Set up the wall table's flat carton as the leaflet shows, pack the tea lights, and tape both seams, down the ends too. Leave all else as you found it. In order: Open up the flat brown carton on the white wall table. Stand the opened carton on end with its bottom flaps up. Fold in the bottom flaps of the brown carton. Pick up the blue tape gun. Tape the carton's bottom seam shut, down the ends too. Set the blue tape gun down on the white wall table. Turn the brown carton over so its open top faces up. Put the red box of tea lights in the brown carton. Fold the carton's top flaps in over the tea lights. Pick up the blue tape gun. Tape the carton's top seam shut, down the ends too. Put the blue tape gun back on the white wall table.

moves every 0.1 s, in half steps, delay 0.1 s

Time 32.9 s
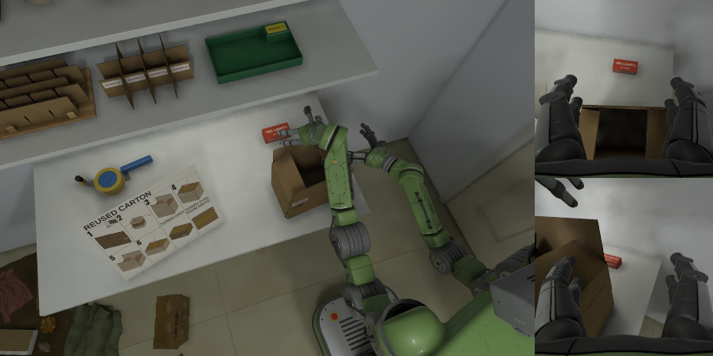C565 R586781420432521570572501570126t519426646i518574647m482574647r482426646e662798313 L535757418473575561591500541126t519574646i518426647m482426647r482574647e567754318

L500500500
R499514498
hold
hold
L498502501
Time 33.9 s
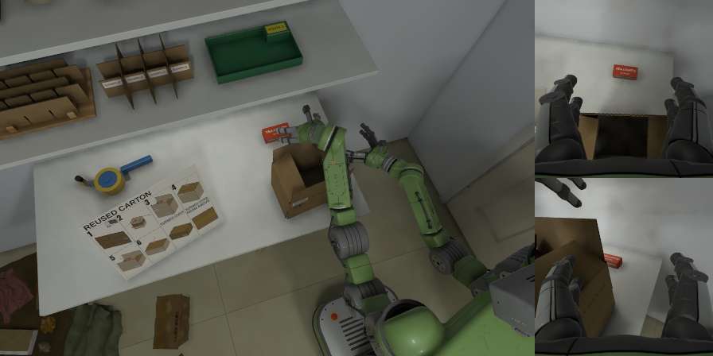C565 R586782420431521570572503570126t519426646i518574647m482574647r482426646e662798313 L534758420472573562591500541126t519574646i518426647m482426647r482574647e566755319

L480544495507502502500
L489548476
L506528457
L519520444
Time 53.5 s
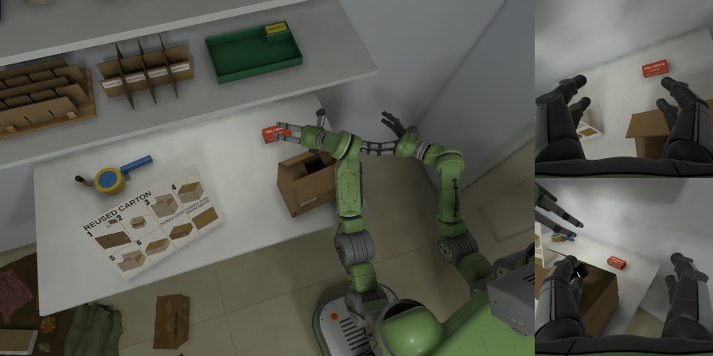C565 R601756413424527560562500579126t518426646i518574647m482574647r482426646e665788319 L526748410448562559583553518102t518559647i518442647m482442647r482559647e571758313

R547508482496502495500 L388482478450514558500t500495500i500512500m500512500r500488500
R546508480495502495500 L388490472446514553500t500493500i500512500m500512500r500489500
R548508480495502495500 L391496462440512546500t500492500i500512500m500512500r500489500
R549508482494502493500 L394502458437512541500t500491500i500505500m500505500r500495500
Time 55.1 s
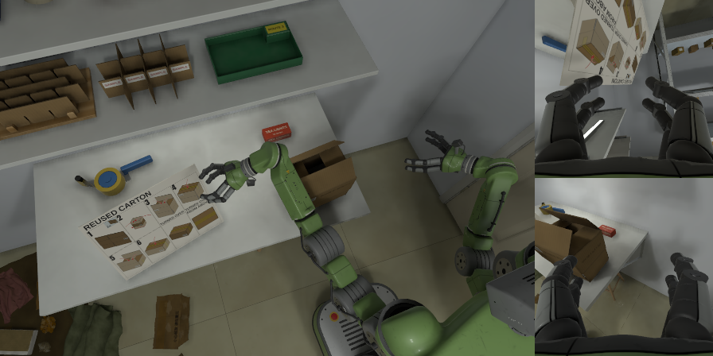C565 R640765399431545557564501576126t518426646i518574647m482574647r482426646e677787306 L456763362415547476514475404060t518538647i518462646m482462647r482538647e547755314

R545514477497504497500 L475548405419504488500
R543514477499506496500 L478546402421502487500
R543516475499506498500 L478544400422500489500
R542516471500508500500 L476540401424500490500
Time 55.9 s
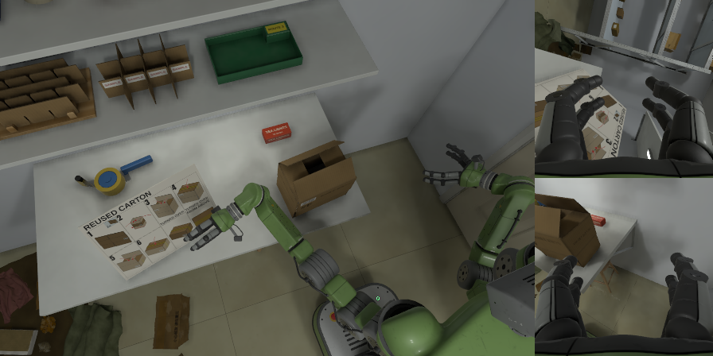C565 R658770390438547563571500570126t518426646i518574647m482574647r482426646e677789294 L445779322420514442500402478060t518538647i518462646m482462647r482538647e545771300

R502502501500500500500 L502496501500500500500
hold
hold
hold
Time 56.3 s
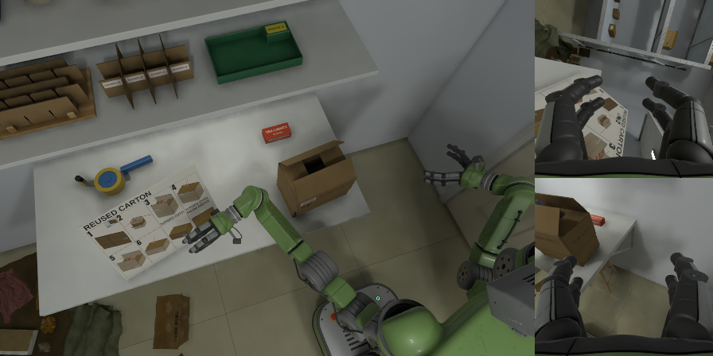C565 R658771390438547563571500570126t518426646i518574647m482574647r482426646e677789294 L445779322420513442499402478060t518538647i518462646m482462647r482538647e545772299

R501498496
R504502501498498499500 L501498496498500501500
R515514515497488497500 L499502488492500500500
R527526528494478493500 L497504482485500498500
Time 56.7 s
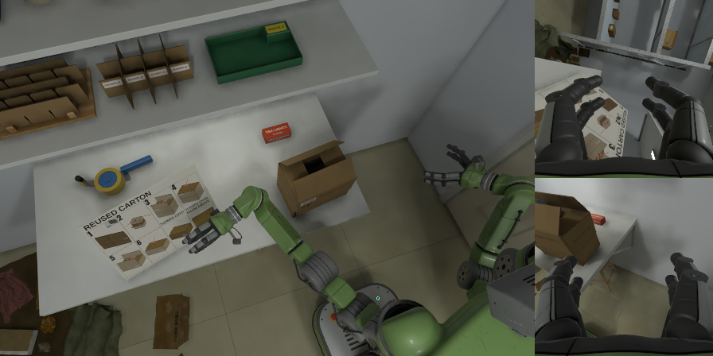C565 R658771390438548562571500571126t518426646i518574647m482574647r482426646e677789294 L445779322420513442499402479060t518538647i518462646m482462647r482538647e545772299

R533532534493472491500 L496504478483498499500
R533532534493472491500 L493504477483498499500
R530532533493472491500 L493506475481500499500
R529528529493474491500 L493504477483500499500
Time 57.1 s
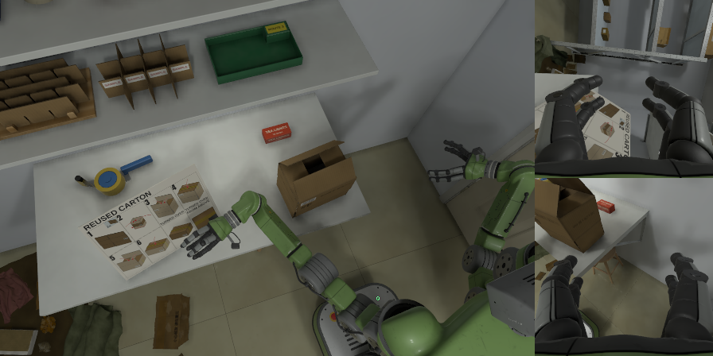C565 R664778397430554547555500583126t518426646i518574647m482574647r482426646e682785306 L443780317420507440498400491060t518538647i518462646m482462647r482538647e544774297

R519516515496484495500 L498502484489500499500
R507504504
hold
hold
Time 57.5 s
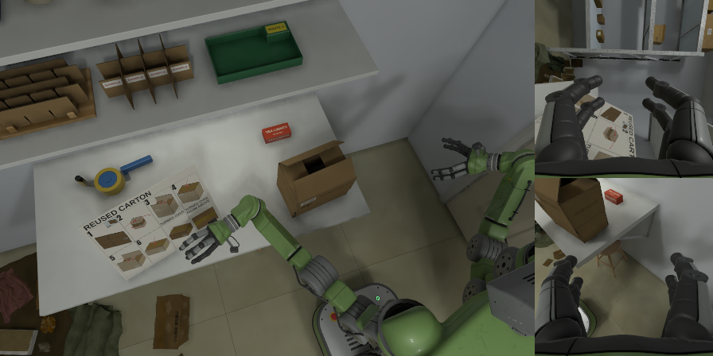C565 R667781400427557538547500588126t518426646i518574647m482574647r482426646e686782314 L443781315420503440497400498060t518538647i518462646m482462647r482538647e545775295

hold
hold
R502496499 L502496499
R501486498e501488502 L502486499e499486502
R501472498e501474502 L501472498e499470502
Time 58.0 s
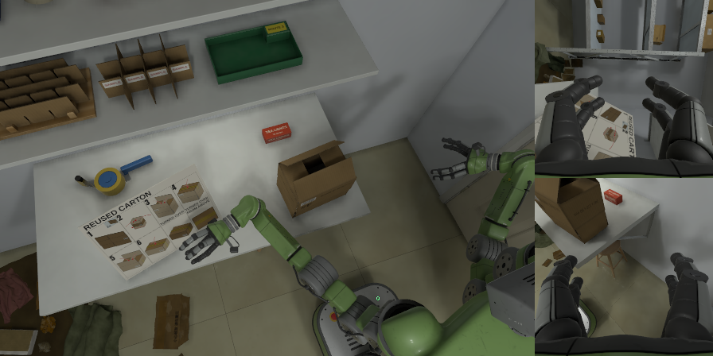C565 R667781400427557538547500588126t518426646i518574647m482574647r482426646e686782314 L443781315420503440497400498060t518538647i518462646m482462647r482538647e545775295

R501460498e501462502 L501458498e499458502
R501450498e501454504 L501450496e499456502
R501444498e502450506 L501444498e499454502
R499448498e501452504 L501448498e499452502
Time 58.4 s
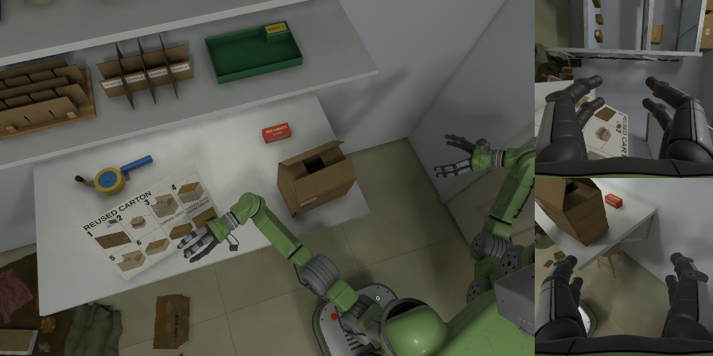C565 R667772400428557539547500588126t518426646i518574647m482574647r482426646e686772314 L443771315420503440497400498060t518538647i518462646m482462647r482538647e545765295

R499452498e501452502 L501450498e499452502
R501454498e501452502 L501454498e499452502
R501452498e501452502 L501454498e499452502
R501452498e501454502 L501452498e499452502
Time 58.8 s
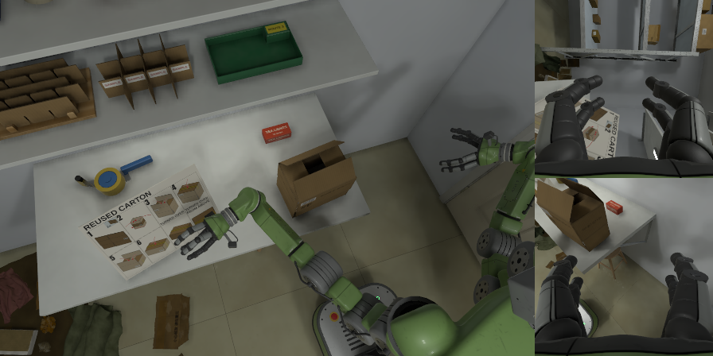C565 R666763400428557538547500588126t518426646i518574647m482574647r482426646e686765314 L443762315420503440497400498060t518538647i518462646m482462647r482538647e545758295

R501452498e501454502 L501450498e499452502
R501452498e501454502 L501452498e497452503
R501452498e501452502 L501454498e499454502
R501454498e501454502 L501454498e497454503
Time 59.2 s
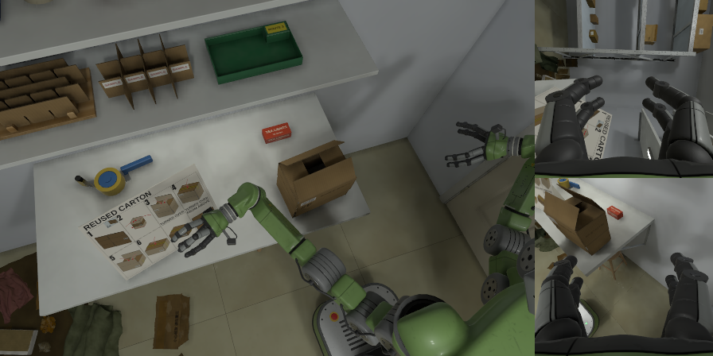C565 R667753400428557539547500588126t518426646i518574647m482574647r482426646e686755314 L443753315420503440497400498060t518538647i518462646m482462647r482538647e545748295

R501456498e501456502 L501454498e499454502
R501456498e501456502 L501454498e497454503
R499462498e498458501 L501462498e497456503
R499472498e498468501 L501472498e497464503
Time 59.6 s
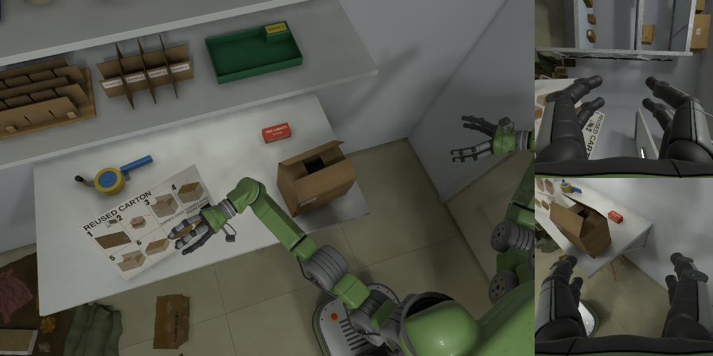C565 R667743400428557539547500588126t518426646i518574647m482574647r482426646e686744314 L443743315420503440497400498060t518538647i518462646m482462647r482538647e545737295

hold
hold
hold
hold
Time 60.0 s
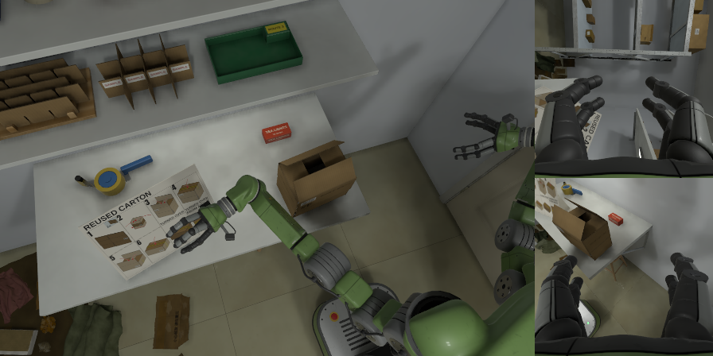C565 R666741400427557538547500588126t518426646i518574647m482574647r482426646e686742314 L443741315420503440497400498060t518538647i518462646m482462647r482538647e545735295

hold
hold
B501503499
B503507498
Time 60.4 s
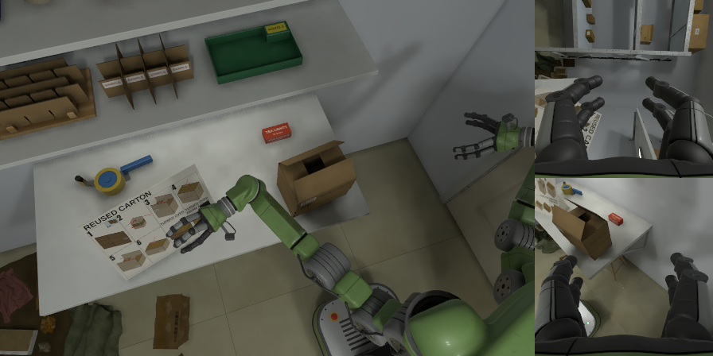C565 R666741400428557538547500588126t518426646i518574647m482574647r482426646e686742314 L443741315420503440497400498060t518538647i518462646m482462647r482538647e545735295

B505514496
B507520494
B509527491
R493496496 B511532490
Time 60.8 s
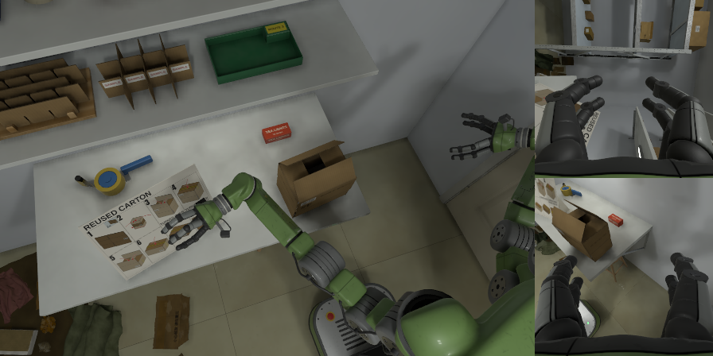C565 R663741400428557539548500588126t518426646i518574647m482574647r482426646e681742313 L438740318419503441498400498060t518538647i518462646m482462647r482538647e540735296

B513538488
B515543487
B517547485
B518551484
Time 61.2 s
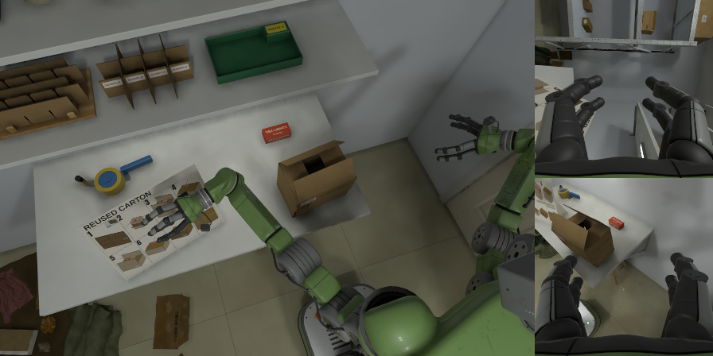C565 R650741398429557542551500586126t518426646i518574647m482574647r482426646e667742311 L423740324417503444497400498060t518538647i518462646m482462647r482538647e526735299

L498500499 B520556482
B521560481
B522563480
B523565480
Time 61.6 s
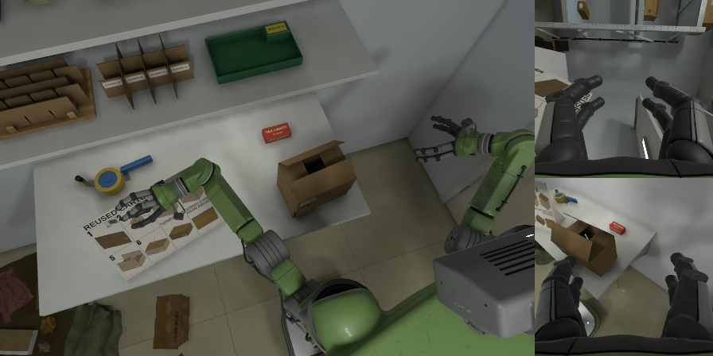C565 R634741398432557546556500583126t518426646i518574647m482574647r482426646e646742310 L402740335415503448497400498060t518538647i518462646m482462647r482538647e504735305

B524566479
B525568479
B525569478
B525570478
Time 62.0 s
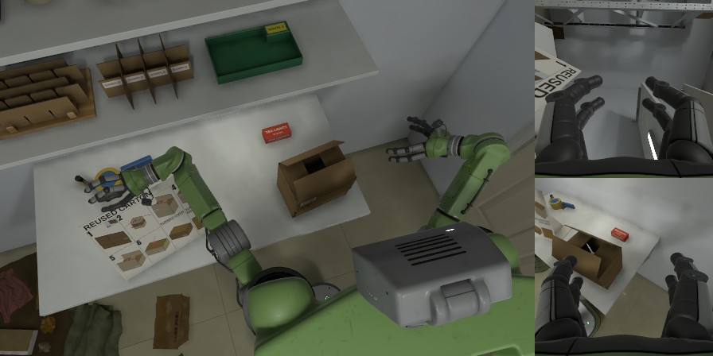C565 R612741398435557550560500580126t518426646i518574647m482574647r482426646e621742309 L378740349412503453497400498060t518538647i518462646m482462647r482538647e479735313

B525569478
B525569478
B524568478
B523565479
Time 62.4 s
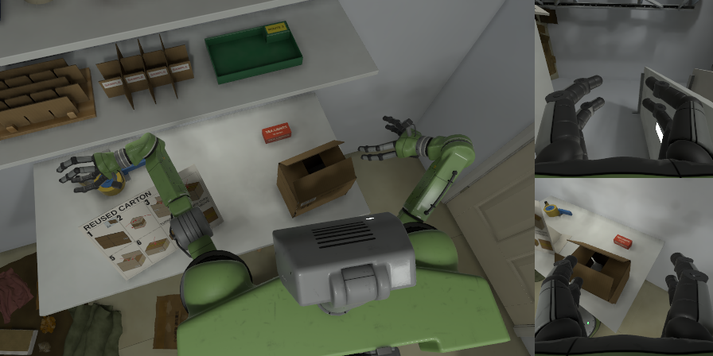C565 R592741399438557554565500576126t518426646i518574647m482574647r482426646e594742310 L354741366409504459497400498060t518538647i518462646m482462647r482538647e453735323

B523563480
B522560481
B520557482
B518552484
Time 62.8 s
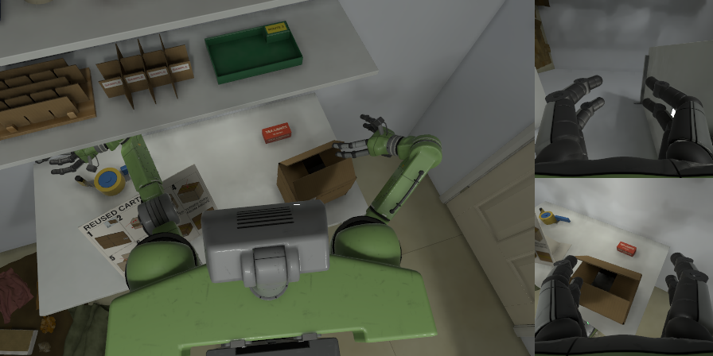C565 R573741401441557557570500572126t518426646i518574647m482574647r482426646e570742313 L334741382407504464497400499060t518538647i518462646m482462647r482538647e429735333

B517549485
B516544486
B514539488
B511533490
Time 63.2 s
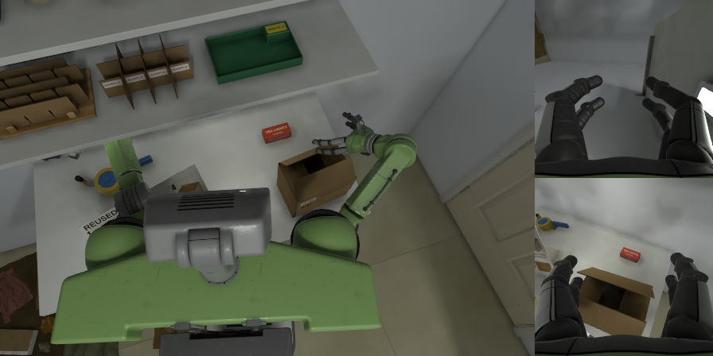C565 R558740404444557560573500569126t518426646i518574647m482574647r482426646e551742315 L319741394405504468497400499060t518538647i518462646m482462647r482538647e412735342

B509527492
B508522493
B506515495
B503509497
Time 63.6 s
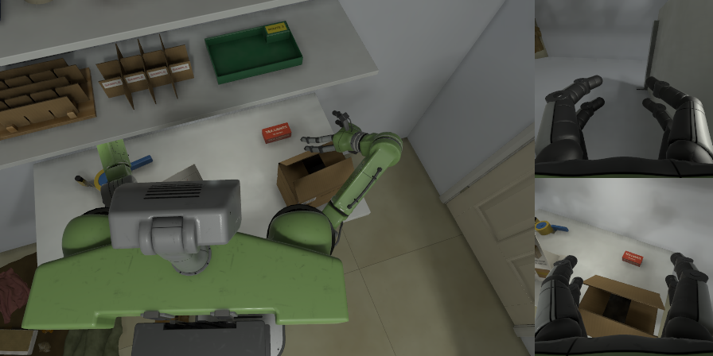C565 R550741406445557561574500567126t518426646i518574647m482574647r482426646e540742318 L311741401405504470497400499060t518538647i518462646m482462647r482538647e402735348

hold
hold
hold
hold
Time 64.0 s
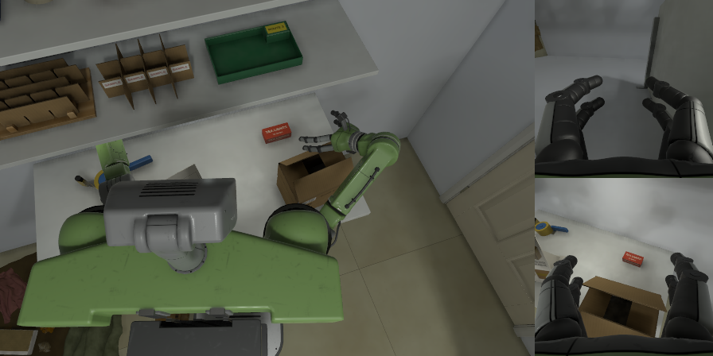C565 R550741406445557561574500567126t518426646i518574647m482574647r482426646e538742318 L310740402404503471497400499060t518538647i518462646m482462647r482538647e400735349

hold
hold
L524536512487504483500
L554570522471508465500
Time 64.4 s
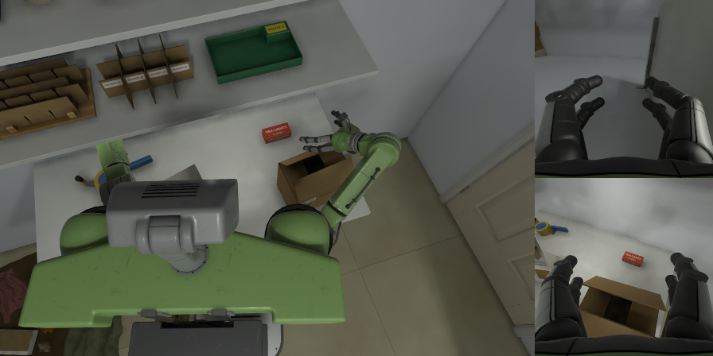C565 R550741406445557561574500567126t518426646i518574647m482574647r482426646e538742318 L311741402404504471496400499060t518538647i518462646m482462647r482538647e400735349

L572588527463512457500
Re501498502 L572586525462514455500e526510509
L571588523462516455500
L569588524462518455500
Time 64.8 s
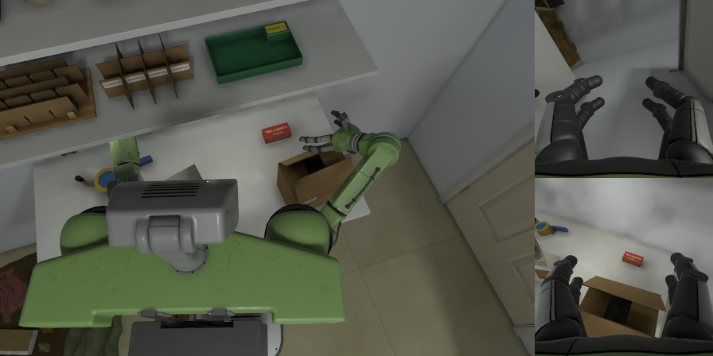C565 R550741406445557561574500567126t518426646i518574647m482574647r482426646e538742318 L325760409407526475468409526060t518538647i518462646m482462647r482538647e404736350

L569586524462520455500
L571586521464522454500
L572584519466522454500
L573584516466524454500
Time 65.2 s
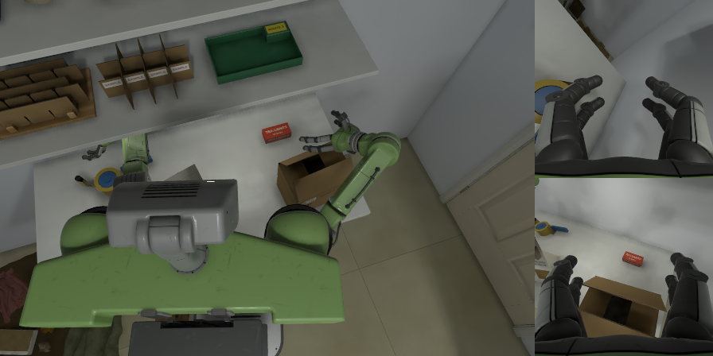C565 R550741406445557561574500567126t518426646i518574647m482574647r482426646e538742318 L339778414415548479448433553060t518538647i518462646m482462647r482538647e408735352

L573584514467526451500
L570584513467528449500
L565586510468532447500
L559588508471534444500
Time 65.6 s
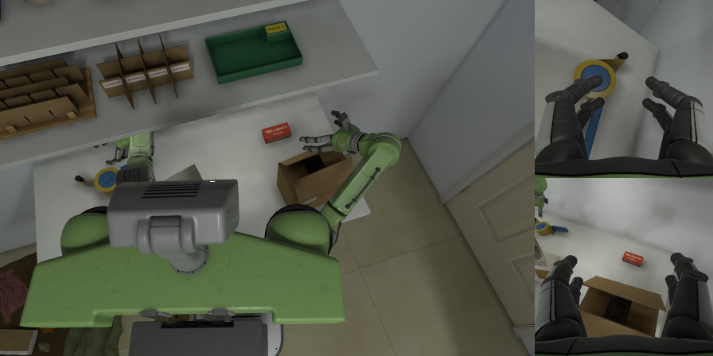C565 R550741406445557561574500567126t518426646i518574647m482574647r482426646e538742318 L355796417432570478444468576060t518538647i518462646m482462647r482538647e410733356

L538578504477530448500
L521564500481526456500
L508538500490516472500
hold
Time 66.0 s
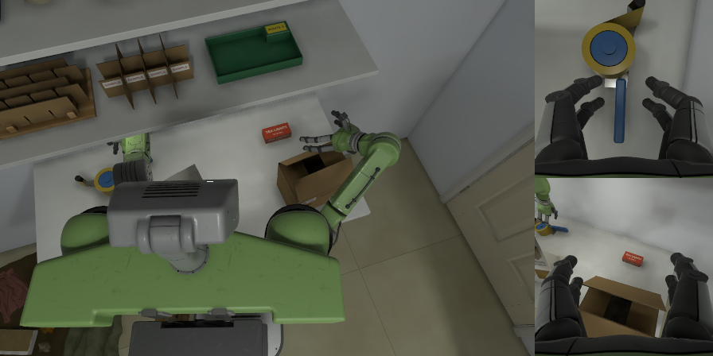C565 R550741406445557561574500567126t518426646i518574647m482574647r482426646e538742318 L363812419453586478455499589060t518538647i518462646m482462647r482538647e408732361

Le502542485
hold
hold
hold
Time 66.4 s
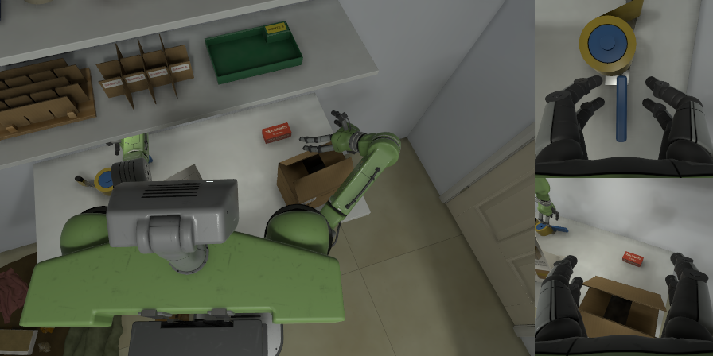C565 R550741406445557561574500567126t518426646i518574647m482574647r482426646e538742318 L363813419455587478456500590060t518538647i518462646m482462647r482538647e407732361

L498522492500498500500t500495500i500505500m500505500r500495500
L497546490
L497554490500498500500t500495500i500505500m500505500r500495500
L499544496t500495500i500505500m500505500r500495500
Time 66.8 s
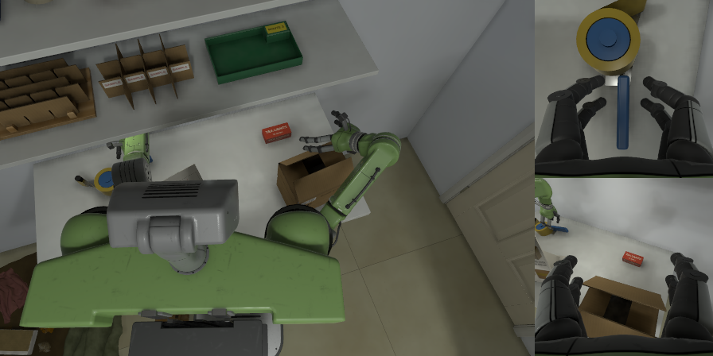C565 R550741406445557561574500567126t518426646i518574647m482574647r482426646e538742318 L363819418456587477455501589052t518533647i518466646m482466647r482534647e406733362

L499540496t500495500i500505500m500505500r500495500
L501536496t500495500i500505500m500505500r500495500
L501520496t500495500i500505500m500505500r500495500
L501506498t500495500i500505500m500505500r500495500
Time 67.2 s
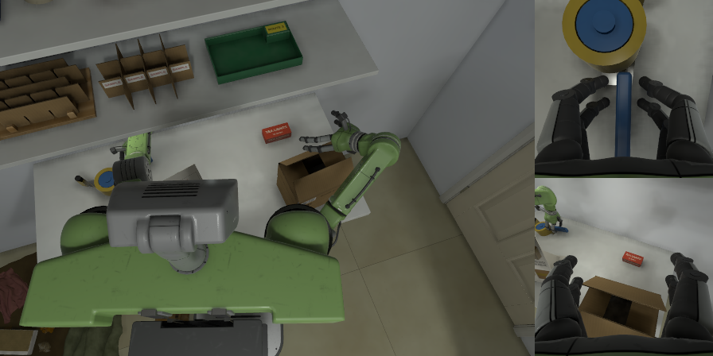C565 R550741406445557561574500567126t518426646i518574647m482574647r482426646e538742318 L362827417456587477455501589040t518527647i518471647m482471647r482529647e405736365

Lt500495500i500505500m500505500r500495500
Lt500495500i500505500m500505500r500495500
Lt500495500i500505500m500505500r500495500
Lt500495500i500505500m500505500r500495500
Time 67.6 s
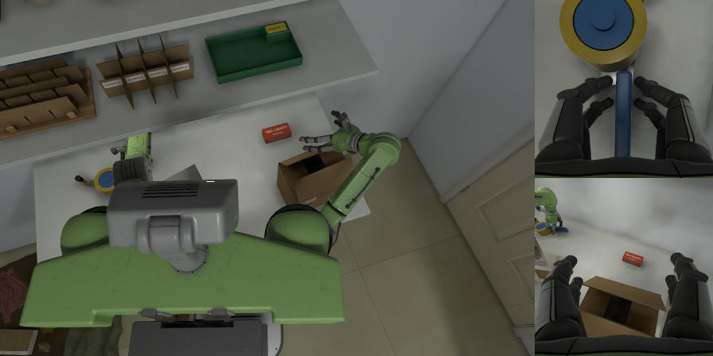C565 R550741406445557561574500567126t518426646i518574647m482574647r482426646e538742318 L363828418455587477455500589028t518521647i518477647m482477647r482523647e405736365

Lt500495500i500505500m500505500r500495500
Lt500495500i500505500m500505500r500495500
Lt500501500i500505500m500505500r500495500
Li500500499m500500499r500494500
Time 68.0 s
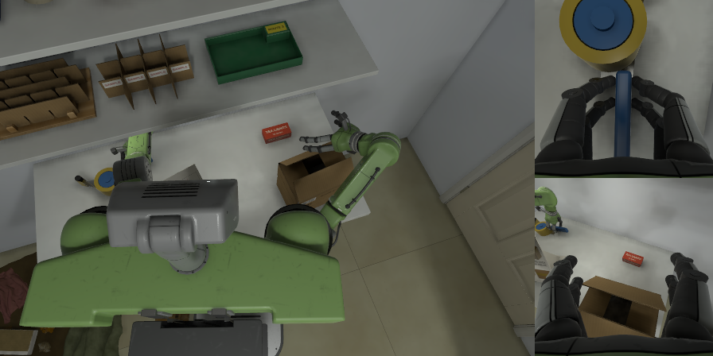C565 R550741406445557561574500567126t518426646i518574647m482574647r482426646e538742318 L363828418455587477455500589019t518517647i518482647m482482647r482517647e405736365

Lt500489496i500513495m500514495r500486495
Lt500479491i500527487m500527487r500473486
Lt500473486i500537479m500537479r500464478
hold
Lt500475487i500536480r500466480
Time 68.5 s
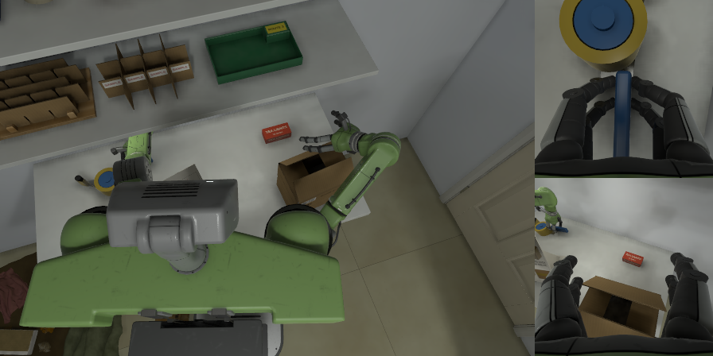C565 R550741406445557561574500567126t518426646i518574647m482574647r482426646e538742318 L363828418456587477455500589016t518515646i518483646m482483646r482515646e405736365

hold
hold
L500496494
hold
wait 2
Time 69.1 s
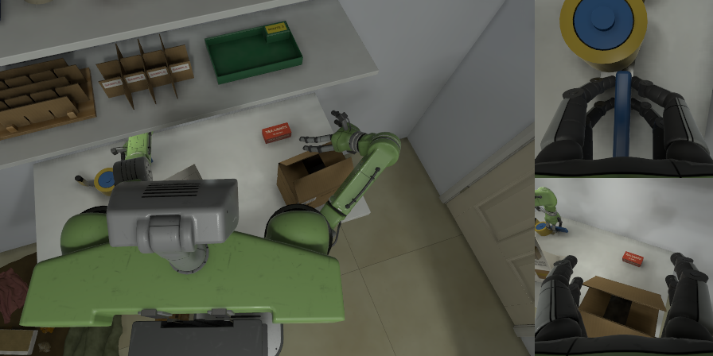C565 R550741406445557561574500567126t518426646i518574647m482574647r482426646e538742318 L363828417455587477455500589016t518515646i518483646m482483646r482515646e405737365

L501468498e504510484
L499436498503496503500
L489408497509484523500e516518470
L480392495512470542500
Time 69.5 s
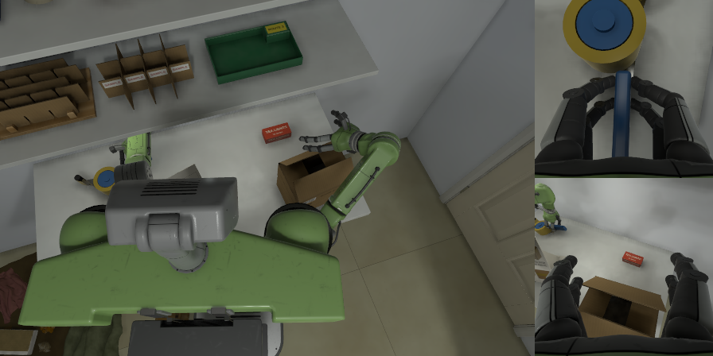C565 R550741406445557561574500567126t518426646i518574647m482574647r482426646e538741318 L363822418456587478454499589016t518515646i518483646m482483646r482514646e406738361

L467388495517464553500
L453390497522464556500
L441398492526466555500
L435398492528470554500
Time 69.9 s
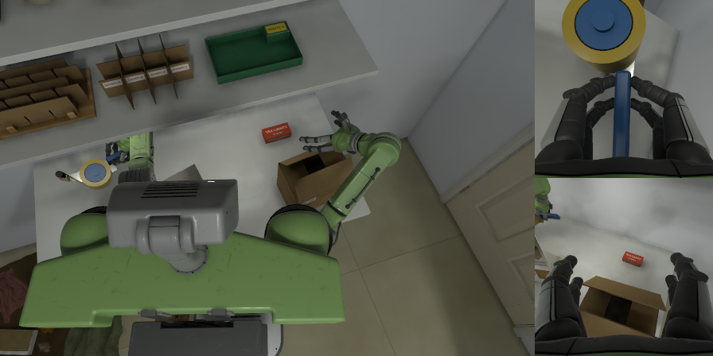C565 R550741406445557561574500567126t518426646i518574647m482574647r482426646e538742318 L356801417435572476440472575016t518514646i518483646m482483646r482514646e410739358

L433400484530472554500i500537478r500467481
L434400481529474552500
L437398476531476551500
L438398474533476549500
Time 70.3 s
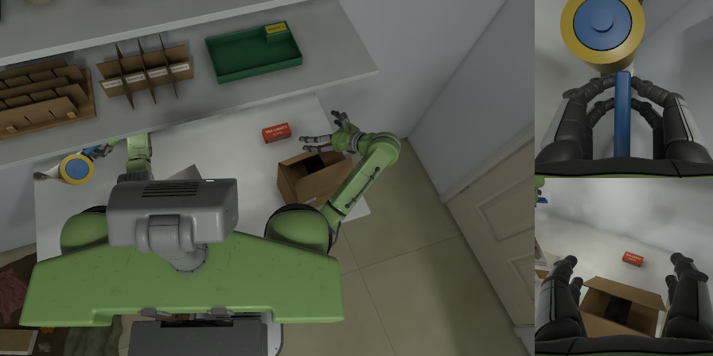C565 R550741406445557561574500567126t518426646i518574647m482574647r482426646e538742318 L341781415418551474444436552016t519514646i518483646m482483646r482515646e409739355

L441400469535478548500
L443400468537480550500
L443402462537482550500
L445404462535484550500
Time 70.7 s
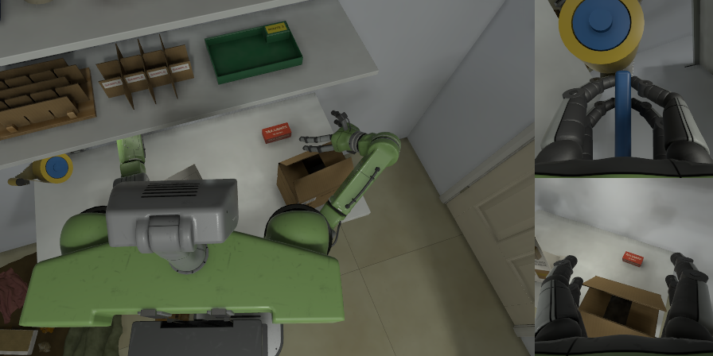C565 R550741406445557561574500567126t518426646i518574647m482574647r482426646e538742318 L329760409409528470464410524016t519514646i518483646m482484646r482515646e406740353

L452414464530488546500
L462430469524492539500
L480458481513498523500
L495484491503500510500
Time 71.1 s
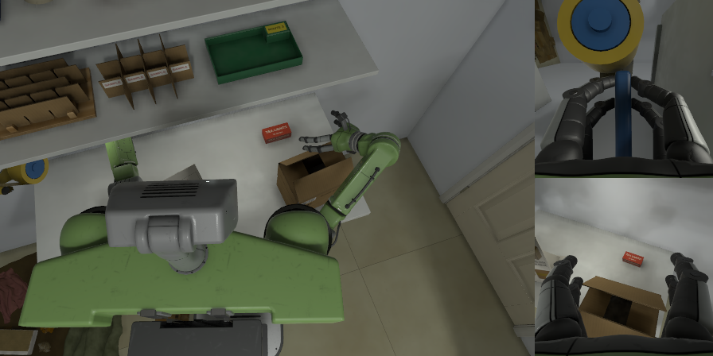C565 R550741406445557561574500567126t518426646i518574647m482574647r482426646e538742318 L318742402406507466493400500016t519514646i518483646m482484646r482515646e402742350

hold
hold
L501496498
L501496498496500501500
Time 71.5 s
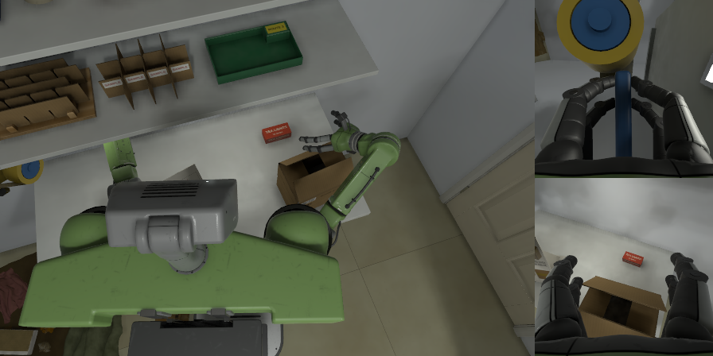C565 R550741406445557561574500567126t518426646i518574647m482574647r482426646e538742318 L318740401406504466497400498015t519514646i518483646m482484646r482515646e402742350

B499498500
B498494502
B496488504
B493482506
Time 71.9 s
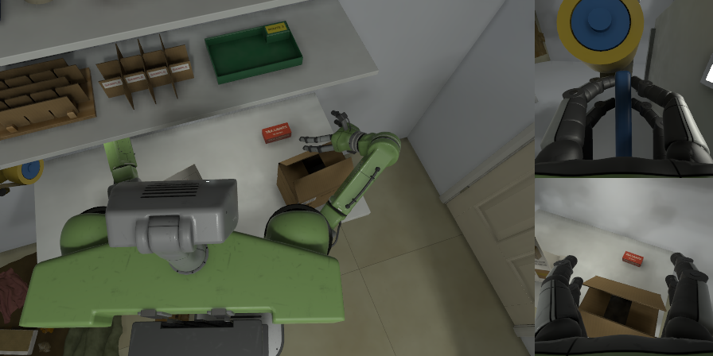C565 R550741406445557561574500567126t518426646i518574647m482574647r482426646e539742318 L318741401406504466497400498015t519514646i518483646m482484646r482515646e403742349

B490475508
B488468510
B486462512
B484457514
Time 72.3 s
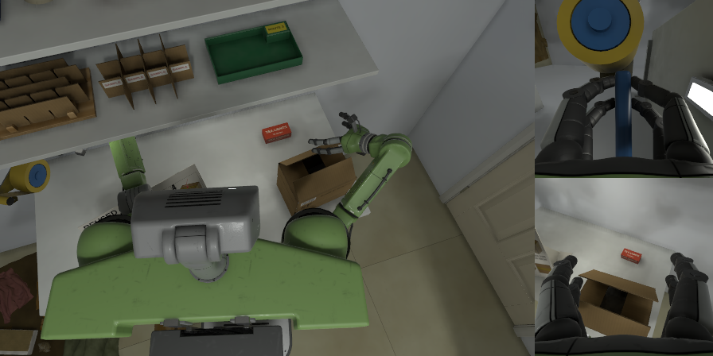C565 R558741403443557559572500569126t518426646i518574647m482574647r482426646e548742316 L326740393407504463497400498015t519514646i518483646m482484646r482515646e411742344

B483452516
B482447517
B480442519
B478439520
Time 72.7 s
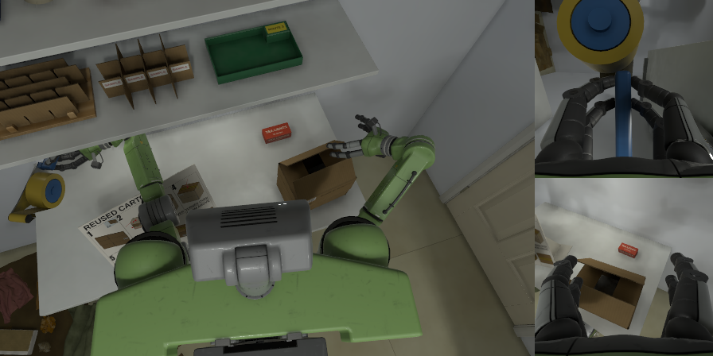C565 R572741400441557557569500572126t518426646i518574647m482574647r482426646e565742312 L341741379409504459497400498015t519514646i518483646m482484646r482515646e427742335

B477436521
B476433521
B475432522
B475430523
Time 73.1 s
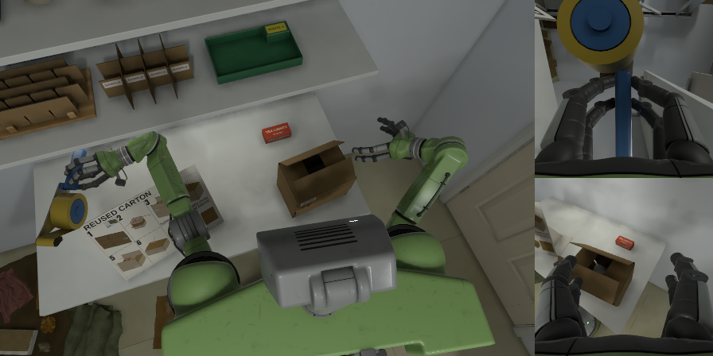C565 R592741397437557553565500576126t518426646i518574647m482574647r482426646e589742309 L362740362411504454497400498015t519514646i518483646m482484646r482515646e450742323

Lm500535481r500467482 B475429524
B475428523
B474429523
B475430523
